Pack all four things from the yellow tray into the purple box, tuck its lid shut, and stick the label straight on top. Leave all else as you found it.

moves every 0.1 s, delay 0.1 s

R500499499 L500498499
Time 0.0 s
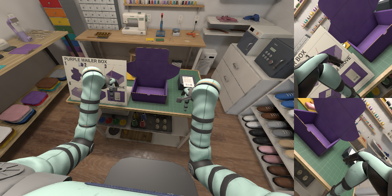C551 R552609331500600500511500599081t513490603i518589604m503590605e555618259 L456612352500600500489500401081t513510603i518411604m503410605e435616277 E506548

R491500507502500500500t500506501i500494501m500494500e512499504 L498486501503499500500
R477501518505500499500t500511501i500489501m500488500e529496512 L493466504508498500500
R468502525507501499500t500511501i500488501m500488500e537491520 L491454506511497499500
R466503527507501500500t500512500i500489500m500488500e535485525 L490451506512496499500
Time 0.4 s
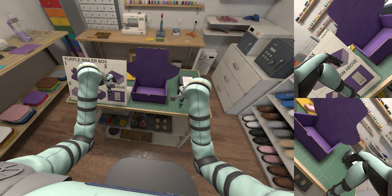C551 R545609337502600504511495599072t513497605i518581606m503582605e560618262 L454602353500600508491508401081t513510603i518411604m503410605e435614279 E506548

R466503527507500500500t500511500i500489500m500488500e530479529 L489452508512496500500
R465503527507500500500t500511500i500490500m500489500e524475531 L487453510511497500500
R465503527507500501500t500506500i500497500m500498500e517471533 L484456515509496499500
R466503527508500501500t501516498i500491499m500495499e504473529 L482460520508496499500
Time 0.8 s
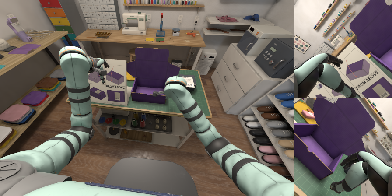C551 R529612350503599514512486598046t513510605i518568606m503568605e572609274 L448582358500597524497524403081t513510603i518411604m503410605e434608288 E506548

R476501520506500501500t500503500i500498500m500498500e496483518 L480466526506496500500
R490499507t501510499i500492499m500494499 L476473531504496500500
R498498500t500495500i500502500m500499500 L474480534502496500500
L474486537500497500500
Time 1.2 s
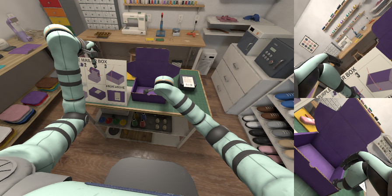C551 R521613356503598520513480597033t513518604i518563605m503565605e572602282 L438569372500595530503530405081t513510603i518411604m503410605e429597297 E506548

L475490539498497500500
L474493540497497500500
L473494540498497501500
L474494540498497501500
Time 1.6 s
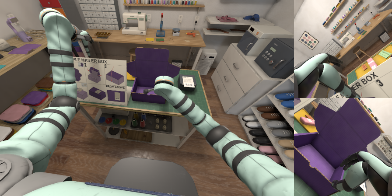C551 R521612357502598520512479597040t513513604i518566605m503565605e572602282 L426565389499597526507526404081t513510603i518411604m503410605e424583305 E506548

L481495529499497500500
L492497511
L500498501501500501500
hold
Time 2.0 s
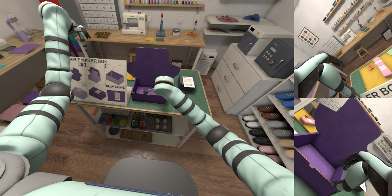C551 R521612356502598520512479597040t513513604i518566605m503565605e573602281 L419564399498597524510524403081t513510603i518411604m503410605e422571309 E506548

L501499498
hold
L501498498
R501498498 L502497497
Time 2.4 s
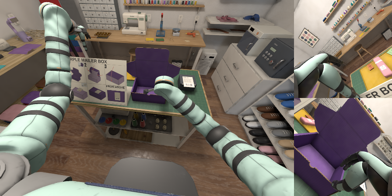C551 R521612357502598520512479597040t513513604i518566605m503565605e572602282 L419564400497597524510524403081t513510603i518411604m503410605e422572309 E506548

hold
hold
R502499499t500501500
R502505501t500505500i500495500m500496500
R501511502
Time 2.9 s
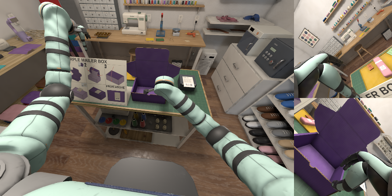C551 R521612356502598520512479597040t513513604i518566605m503565605e573602282 L419563399498597524510524403081t513510603i518411604m503410605e422572309 E506548

R501515503m500496500
R502518503t500504500i500496500m500496500
R501522502i500496500m500496500
R501525501i500496500m500496500
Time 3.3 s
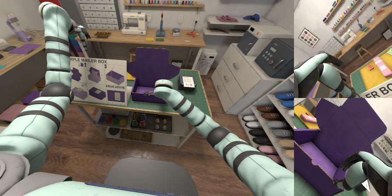C551 R522619358502598520513480597030t513518604i518561605m503561605e574602281 L419564399498597524510524403081t513510603i518411604m503410605e422572309 E506548

R501519500501500499500t500503500i500496500m500496500e504500499
R501511499i500496500m500496500
R501507499t499503500i500496500m500496500
R501507499t499503500i500496500m500496500
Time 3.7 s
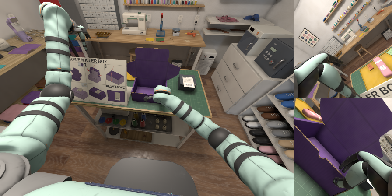C551 R521628359504598521512479597022t513521604i518556605m504556605e575603280 L419564399498597524510524403081t513510603i518411604m503410605e422572309 E506548

Rt500503500i500495500m500496500
R501500498t500503500i500495500m500496500
Rt500503500i500495500m500496500
Rt500503500i500495500m500496500
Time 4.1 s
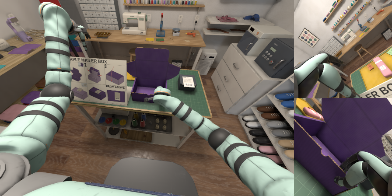C551 R522631359503598521512479597014t513524604i518550605m504551605e575604279 L419564399498597524510524403081t513510603i518411604m503410605e422572309 E506548

Rt500503500i500495500m500496500
Rt500504500i500495500m500496500
Rt500504500i500495500m500495500
Rt500504500i500499499m500495500
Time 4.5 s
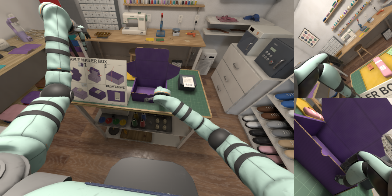C551 R522631359503598521512479597006t513527604i518545606m504547605e575604279 L419564399498597524510524403081t513510603i518411604m503410605e422572309 E506548

Rt500504500i500500499
Rt500502500
Rt500504499i500495499m500499499
Rt501509497i499491498m500497498
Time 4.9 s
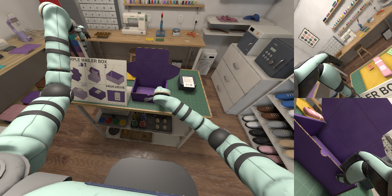C551 R522631359503598521512479597001t513530605i518544605m503543606e575604279 L419564399498597524510524403081t513510603i518411604m503410605e422572309 E506548

Rt501513495i499489496m500496497
hold
R502499499i499490496m501495498
R506499496
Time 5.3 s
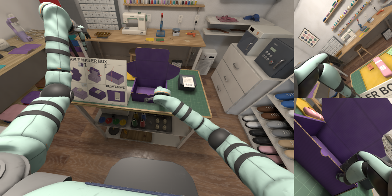C551 R522631359503598521512479597000t513531604i518542605m503543605e575604279 L419564399498597524510524403081t513510603i518411604m503410605e422572309 E506548

R511498493500501501500
R516499492500502501500t501512496
R519499491500502500500
R520499490500502500500
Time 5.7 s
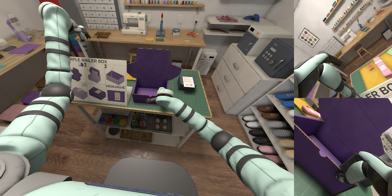C551 R526631357503598521514479597000t513531604i519541605m504543605e578605277 L419564399498597524510524403081t513510603i518411604m503410605e422572309 E506548

R520500490500502500500
R520500490500503500500e514502492
R520500489
R519500490499502500500
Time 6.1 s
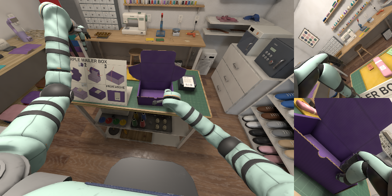C551 R534631353503598521517479596000t513531604i519541605m504543605e584607272 L419564399498597524510524403081t513510603i518411604m503410605e422572309 E506548

R520500490499503500500
R520500490
R519500490500502500500
R512500494
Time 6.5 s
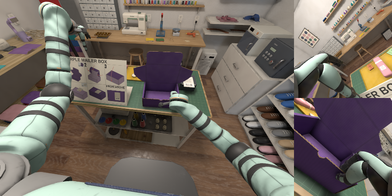C551 R542631349504598520520480596000t513531604i519541605m504543605e590609267 L419564399498597524510524403081t513510603i518411604m503410605e422572309 E506548

Rt502513495
hold
R500500499
Rt502510497i498494498m500496498
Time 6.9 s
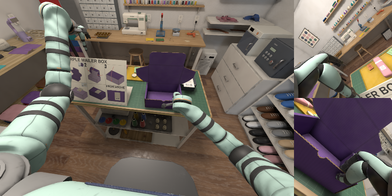C551 R545631348504598520521480596000t513531604i519541605m504543605e592609266 L419563399498597524510524403081t513510603i518411604m503410605e422572309 E506548

Rt501503499i499498499m500499499
Rt500499500i500501500m500501500
Rt500499500
Rt500499500i501502501m500502500
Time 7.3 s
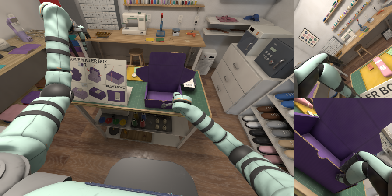C551 R545631347504598520521480596001t513529604i518541605m504544605e592609266 L419564399498597524510524403081t513510603i518411604m503410605e422572309 E506548

Rt500498500i500503501m500503500
Rt500495500i501508501m500508500
Rt500488500i500517500m500512500
Rt500487500i500518499m500513500
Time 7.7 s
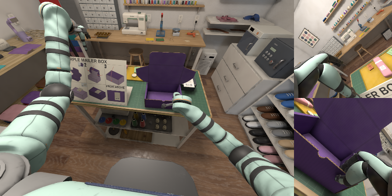C551 R545631347504598520521480596008t512526604i519544606m504548605e592609266 L419563399497597524510524403081t513510603i518411604m503410605e421572309 E506548

Rt500492500i499514499m499510500
Rt500498500i499508499
Rt500502500
hold
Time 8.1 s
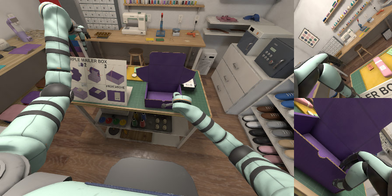C551 R545631347504598520521480596031t512517604i518561605m503560605e592609266 L419563399497597524510524403081t513510603i518411604m503410605e422572309 E506548

hold
R501497499
R501489498
R500480497e500497505
R500477497e499496507
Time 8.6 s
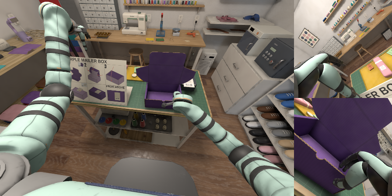C551 R545628347504598520521480596030t512518604i518561605m503560605e592609266 L419563399497597524510524403081t513510603i518411604m503410605e421572309 E506548

R500478497
R500486498
Ri500499500
R501498499
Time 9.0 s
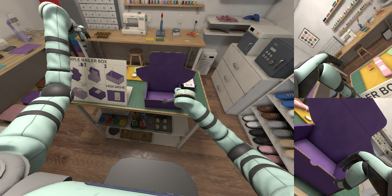C551 R545621346504598520521480596030t512518604i518561605m503560605e591608268 L419563399498597524510524403081t513510603i518411604m503410605e422572309 E506548

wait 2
R500494499e490503495 L501493498e501494500
R500486499e479503489 L501485498e502486499
R500479498e474497486 L500478497e503479499
R500475497e472492487 L500474497e503475499
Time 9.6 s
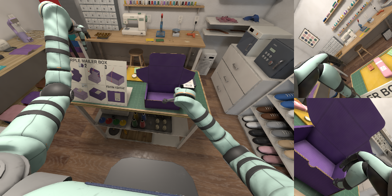C551 R545620347504598520521480596030t512518604i518560605m503560605e586611266 L419563400497597524510524403081t513510603i518411604m503410605e422571309 E506548

R500474498e474489489 L501474498e503473499
R501476499e479486492 L501476499e503475499
R501480499e483485493 L501479500e502478499
R500482500e485485493 L501481500e502480498
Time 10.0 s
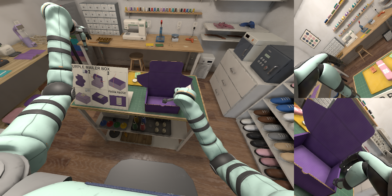C550 R545619349504598520521480596030t512518604i518560605m503560605e575617264 L420561402498597524510524403081t513510603i518411604m503410605e424570312 E506548

R500481499e484484493 L501481499e502480499
R501480499e483483493 L501481498e502480498
R501480499e479483492 L501480498e502479499
R500483498e478483491 L501482498e502481499
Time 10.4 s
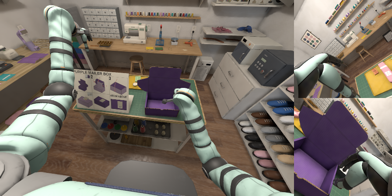C549 R545620351504598520521480596030t512518604i518560605m503560605e568619262 L420563403498597524510524403081t513510603i518411604m503410605e424570312 E506548

R500488498e478486490 L501488499e502486499
Re481493493 L501495499
hold
hold
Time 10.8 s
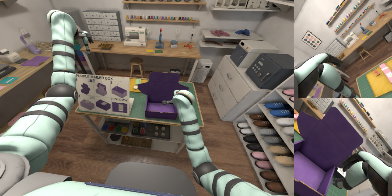C549 R545623351504598520521480596030t512518604i518560605m503560605e559621259 L420565404498597524510524403081t513510603i518411604m503410605e425571312 E506548

hold
hold
Le497498500
L501496498e484494496
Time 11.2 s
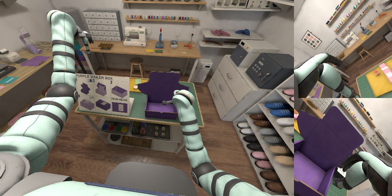C549 R545623351504598520521480596030t512518604i518560605m503560605e558620258 L420565404498597524510524403081t513510603i518411604m503410605e425571312 E506548

Le472488493
L501497498e469484492
Le469480491
Le472477491
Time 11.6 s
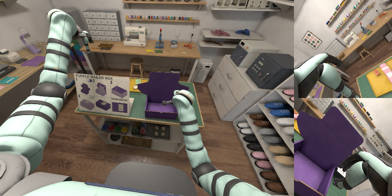C549 R545623351504598520521480596030t512518604i518560605m503560605e558621258 L420565404497597524510524403081t513510603i518411604m503410605e415567310 E506548

L502497498e476474491
Le480473491
Le484472492
Le487470493
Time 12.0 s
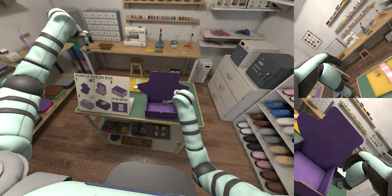C549 R546622351504598520521480596030t512518604i518560605m503560605e558620258 L420565404497597524510524403081t513510603i518411604m503410605e404556306 E506548

Re501500501 Le491469494
L501498498e494471494
Le497471495
Le500472496
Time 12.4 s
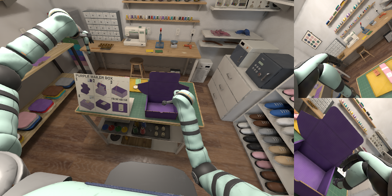C549 R546622351504598520521480596030t512518604i518560605m503560605e559620259 L420565404497597524510524404081t513510603i518411604m503410605e400543302 E506548

Le503472498
L502498498e505474498
Le507475499
Le509475499
